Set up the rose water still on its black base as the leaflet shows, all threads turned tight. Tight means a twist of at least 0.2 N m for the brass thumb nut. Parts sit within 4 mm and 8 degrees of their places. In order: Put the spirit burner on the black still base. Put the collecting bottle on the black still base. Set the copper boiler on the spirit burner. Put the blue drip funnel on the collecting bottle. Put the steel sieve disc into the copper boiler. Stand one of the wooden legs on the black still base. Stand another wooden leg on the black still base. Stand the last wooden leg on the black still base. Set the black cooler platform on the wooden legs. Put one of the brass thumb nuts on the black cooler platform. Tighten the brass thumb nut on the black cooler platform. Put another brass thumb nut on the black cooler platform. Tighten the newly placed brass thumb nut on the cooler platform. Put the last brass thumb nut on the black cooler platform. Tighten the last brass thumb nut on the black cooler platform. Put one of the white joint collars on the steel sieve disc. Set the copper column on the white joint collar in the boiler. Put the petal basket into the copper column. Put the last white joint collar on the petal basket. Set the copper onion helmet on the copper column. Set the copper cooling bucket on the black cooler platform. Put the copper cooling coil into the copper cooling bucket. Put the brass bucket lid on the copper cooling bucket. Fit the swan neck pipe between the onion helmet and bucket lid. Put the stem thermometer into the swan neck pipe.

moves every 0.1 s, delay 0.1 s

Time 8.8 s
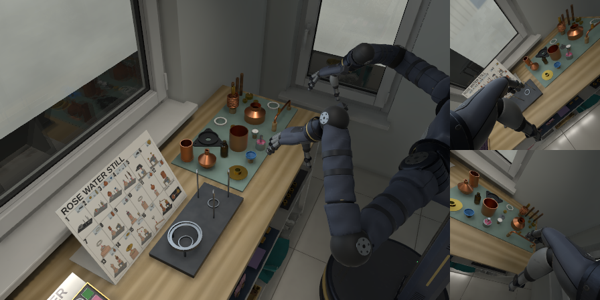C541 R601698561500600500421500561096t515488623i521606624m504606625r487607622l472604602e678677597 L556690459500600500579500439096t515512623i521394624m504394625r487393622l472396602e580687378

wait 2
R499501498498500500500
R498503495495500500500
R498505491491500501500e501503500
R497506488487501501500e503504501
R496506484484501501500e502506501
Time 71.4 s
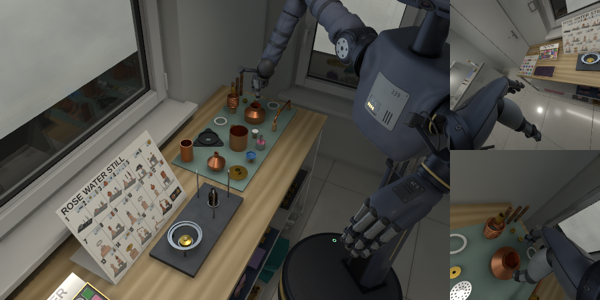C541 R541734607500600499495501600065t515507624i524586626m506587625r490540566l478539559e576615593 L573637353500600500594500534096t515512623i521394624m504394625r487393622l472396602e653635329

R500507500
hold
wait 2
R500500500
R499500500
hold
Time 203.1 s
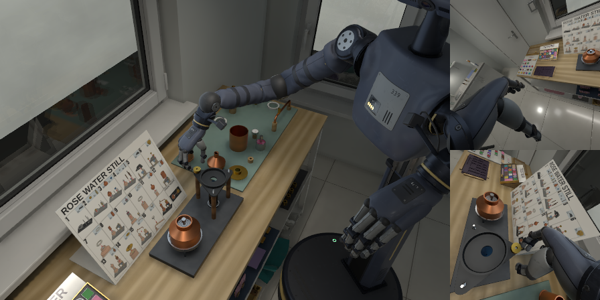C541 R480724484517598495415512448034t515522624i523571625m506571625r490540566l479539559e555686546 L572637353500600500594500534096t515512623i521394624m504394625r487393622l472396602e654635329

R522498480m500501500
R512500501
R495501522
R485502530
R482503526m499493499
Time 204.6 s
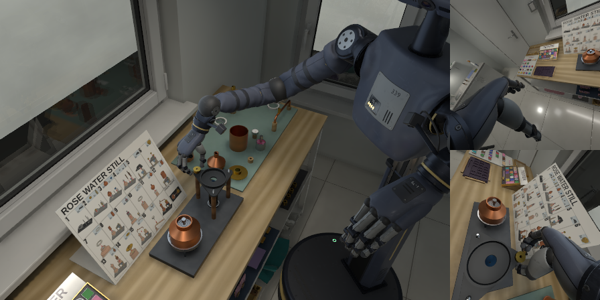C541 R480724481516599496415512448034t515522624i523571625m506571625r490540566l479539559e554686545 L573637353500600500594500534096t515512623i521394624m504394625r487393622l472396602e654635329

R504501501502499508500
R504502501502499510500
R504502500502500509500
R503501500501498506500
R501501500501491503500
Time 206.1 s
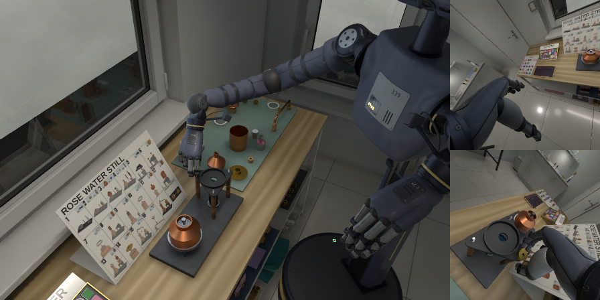C541 R481724481500600500490500400034t515522624i523571625m506571625r490540566l479539559e547678546 L573637353500600500594500534096t515512623i521394624m504394625r487393622l472396602e654635329

R500500500500496499500
R500500500500499500500
hold
hold
Rt500504500i500497500m500496500
Rt500505500i500496500m500495500
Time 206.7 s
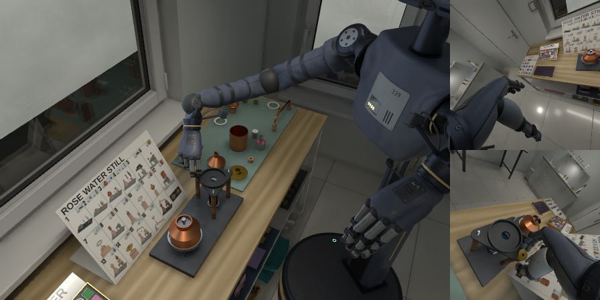C541 R481724481500600500498500400034t515522624i523571625m506571625r490540566l479539559e546677545 L573637353500600500594500534096t515512623i521394624m504394625r487393622l472396602e654635329

Rt500505500i500496500m500495500
Rt500505500i500496500m500495500
Rt500504500i500496500m500495500
Rt500504500i500496500m500495500
Rt500499500i500501500m500497500
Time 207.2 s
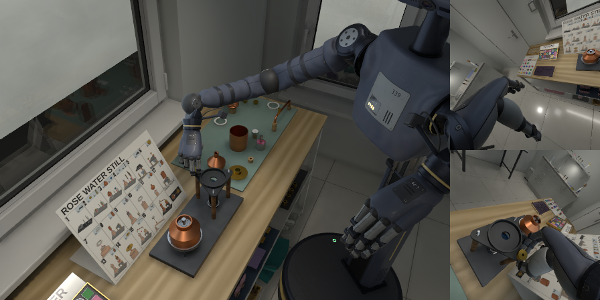C541 R481724481500600500498500400020t515529625i524565626m506563626r490540566l479539559e546677545 L573637353500600500594500534096t515512623i521394624m504394625r487393622l472396602e654635329

R500500501500501500500t501512496i499495498m500495497r500500499l500500499
R500500501500506500500t502526490i498488496m499489494r500500497l500500497
R500500501500512500500t503526490i499487496m499488494
R501499500500516500500t503522492i499488497m500490496r500500497l501500497
R501499500500519500500t504522492m500490496r500500497
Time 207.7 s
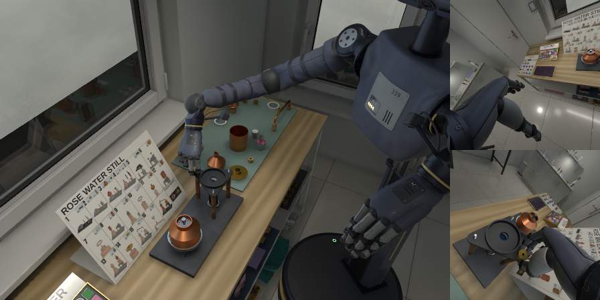C541 R481725481500600500482500402016t514532624i524564625m506562625r490540563l479539556e548679548 L573637353500600500594500534096t515512623i521394624m504394625r487393622l472396602e654635329

R500499500500521500500t505523491i498488496m500489495r500500497l501501498
R500499500500521501500t506527489i497487495m499487494r500500497l500501498
R500499500500521501500t506529488i497486495m499486494r500500497l500500498
R500499500500521500500l500500498
R500499500500521500500t507531486i498484494m500486493r500501498l500501498
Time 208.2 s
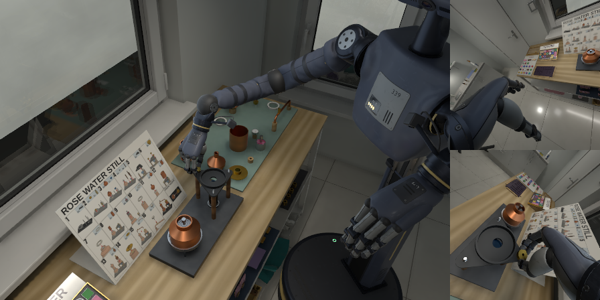C541 R482725481500600500445500416015t513532624i524563625m505561625r490540558l479540553e554682552 L573637353500600500594500534096t515512623i521394624m504394625r487393622l472396602e654635329

R500499500500521500500t507532486m500485493
R500499500500521500500t508532486i497484494l500501499
R500499499500520500500r499501499l500501499
R500499500500518500500
R499499500500515500500
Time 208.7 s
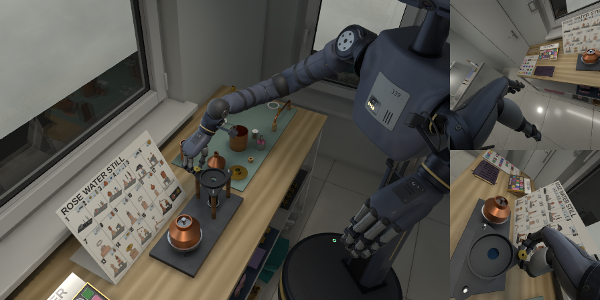C541 R482725481500600500418500443015t512532624i524563625m506562625r490542557l478542551e558686551 L573637353500600500594500534096t515512623i521394624m504394625r487393622l472396602e654635329

R499499500500509500500t510532485r500502499
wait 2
Rt509525490i498489496m499488495
Rt503509498i499496499m500496499
Rt500499500i500501500m500501500r500499500
Rt500498500i500502500m500502500
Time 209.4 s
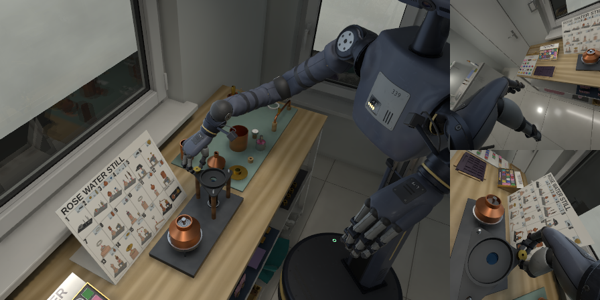C541 R481724481500600500414500449018t512530624i524563625m506562625r490543556l478542551e558687550 L573637353500600500594500534096t515512623i521394624m504394625r487393622l472396602e654635329

R500500500t500498500i500503500m500503500
Rt500497500i500504500m500504500
Rt502496500i500504500m500504500r500499504l500498504
Rt503497500i500502500m500503500r500499503l500499503
Rr500499507l501498506
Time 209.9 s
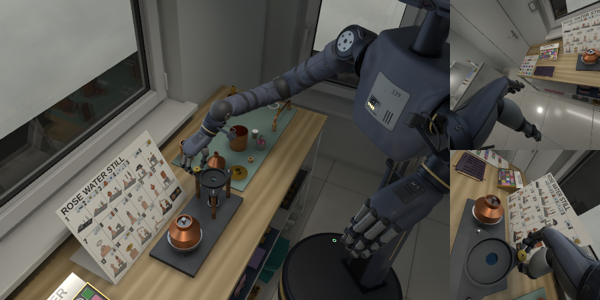C541 R481724481500600500414500449028t513525624i524568625m506568625r490541559l478540554e558687550 L573637353500600500594500534096t515512623i521394624m504394625r487393622l472396602e654635329

hold
R500500500501499500500t501500500l500500503
R500500500501492500500r500500502l500500502
R500500500500483500500r500500502
R500500501500476500500
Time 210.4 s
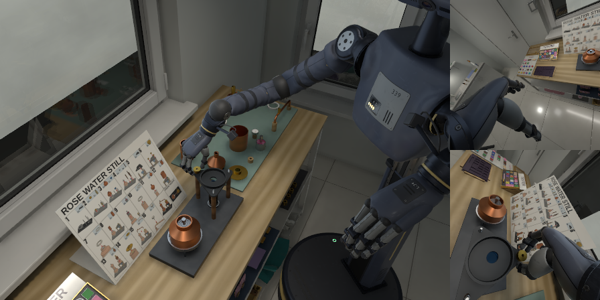C541 R481725481500600501421500438028t515525624i524568625m506568625r490541565l479539559e557685551 L573637353500600500594500534096t515512623i521394624m504394625r487393622l472396602e654635329

R500500500500472500500l500500501
R500500500499470500500
R500499500499470500500
R500499500500470500500
R500500500500470500500
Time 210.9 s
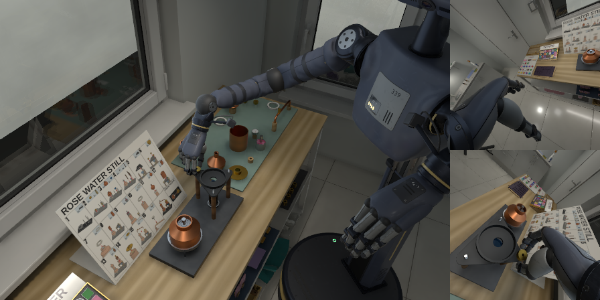C541 R481724481500600501466500406028t515525624i524568625m506568625r490541566l478539560e550679551 L573637353500600500594500534096t515512623i521394624m504394625r487393622l472396602e654635329

R500500500500473500500
R500500500500479500500
R500500500500488500500
hold
Ri499500501
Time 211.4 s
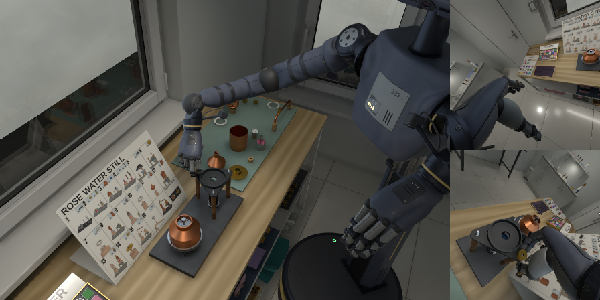C541 R481724481500600500497500400028t515525624i524568625m506568625r490541566l478539560e546676546 L573637353500600500594500534096t515512623i521394624m504394625r487393622l472396602e654635329

hold
Rt500503500i500497500m500496500
Rt500504500i500494500m500495500
Rt500504500m500495500
Rt500504500i500497500m500495500
Ri500500499m500495500
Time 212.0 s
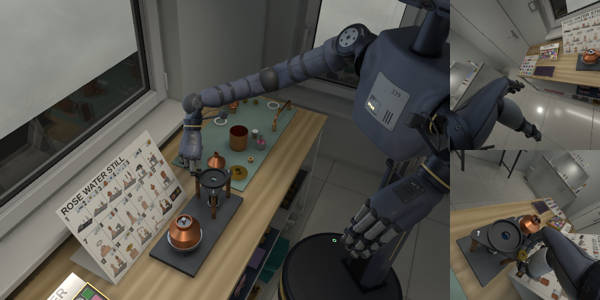C541 R481725481500600500497500400021t515528624i524564626m506564625r490541566l478539560e546676546 L573637353500600500594500534096t515512623i521394624m504394625r487393622l472396602e654635329

R500500501t501505499i500495499m500497499
Rt502518494i498488496m500492495r500500498l501500498
R500500501500505500500t502524491i498485495m499489494r500500497
R500500501500512500500t503524491i498485495m499488494l501500497
R500499501500517500500t503524491r500500497
R500499500500519500500t505524491i497485495r500500497l501500498
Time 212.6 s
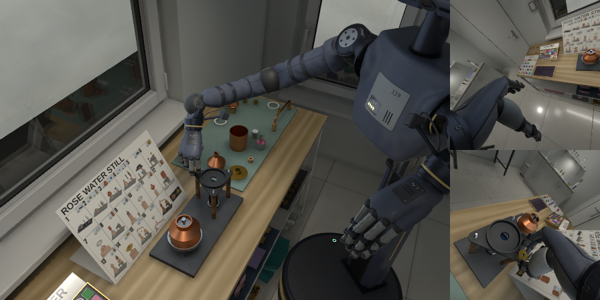C541 R481725481500600500485500401016t513531624i525562625m506561625r490541563l479539557e548678549 L573637353500600500594500534096t515512623i521394624m504394625r487393622l472396602e654635329

R500499501500520500500t506526490m500487494r500500497l500500498
R500499501500521500500t508530487i496484494m499485493r500500497l500500498
R499499501500521500500t510531486m499483492l500500498
R499499501500521501500t511531486r500501497l500501498
R499499501500521501500t512531486i497483493l500501498
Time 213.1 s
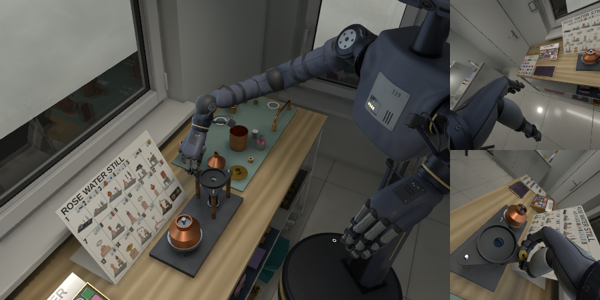C541 R482725481500600500449500414015t510532623i524561625m506562625r490541559l479539553e553680553 L573637353500600500594500534096t515512623i521394624m504394625r487393622l472396602e654635329

R499499501500522500500
R500499500500522500500i496481493m499486493r499501499l500501499
R501499499500521500500
R501499499500518500500t514530486i495481492m499488494r499501499l500501499
R500499499500515500500
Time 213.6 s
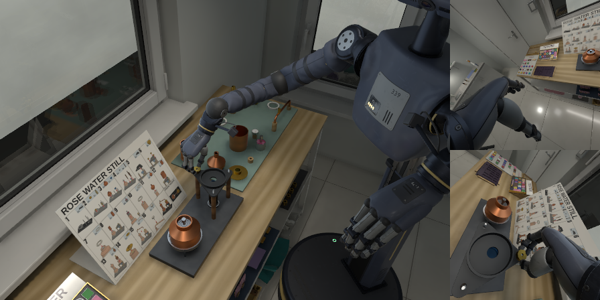C541 R481725481500600500420500440013t509533623i525562626m506559624r490542556l478541551e557684552 L573637353500600500594500534096t515512623i521394624m504394625r487393622l472396602e654635329

R501499499500509500500t516530486i496480492r500501499
Ri498479492m500497499
Ri497477491m500504503
R503499495
R501499499500500500500
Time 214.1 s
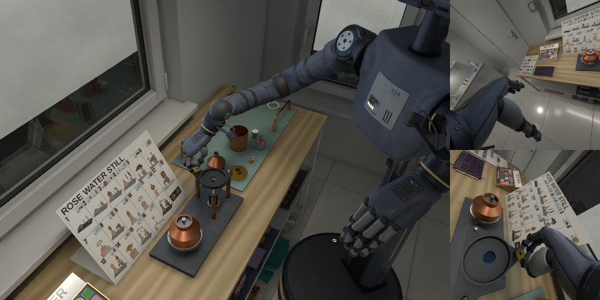C541 R481725482499600500414499450006t511536622i523563626m505551621r490543556l478542551e558685551 L572637353500600500594500534096t515512623i521394624m504394625r487393622l472396602e654635329

Rt515526488i498477490m500500499
Rt514524489i498478491m500495496
hold
hold
Rt511525488i499477491m500496499
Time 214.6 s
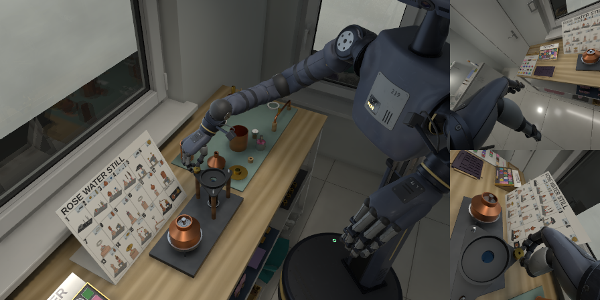C541 R480725484499600501413499450000t515539621i520560625m505548618r490543556l478542551e558685552 L572637353500600500594500534096t515512623i521394624m504394625r487393622l472396602e654635329

Rt509524489i500479492m500496500
L502501497
R505499491t506516493i501487495m500498499
R507500488t501503499i499497499m500500499
R507500487500498498500t500499500i498501500m500502500
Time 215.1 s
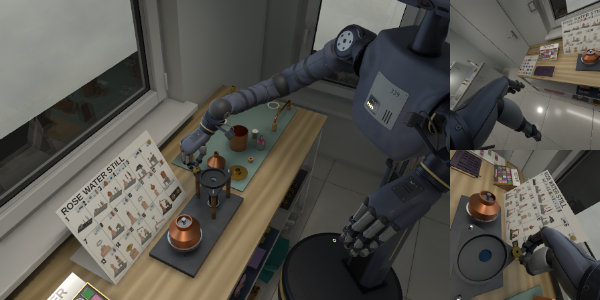C541 R480724484498600501413499451000t516540622i520558625m506546619r490543556l478542551e558685552 L572637353500600500594500534096t515512623i521394624m504394625r487393622l472396602e654635329

R507500488t501498500i499502500m500503500
Rt503498499i499502499m500504500
Rt505496500i499503499m500508501r500500501l500500501
Rt506493501i501506499m501513504r500498504l500499504
Rt507493502i503507500m501517506r500499504l500499503
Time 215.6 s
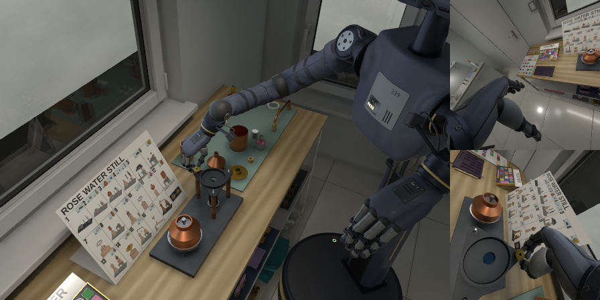C541 R481724482500600501413500450012t511531622i518565625m505552618r490543556l478542551e557685551 L573637353500600500594500534096t515512623i521394624m504394625r487393622l472396602e654635329

R503501496t506494502i504503501m501520508r500498506l501498505 L500500499
Rt501497501i503500500m501519506l500500503
Rt498500500i502498500m500504501r500500503l500500503
Rm500497499r500500502
R501500501499498500500m500495499r500500502 L500499502
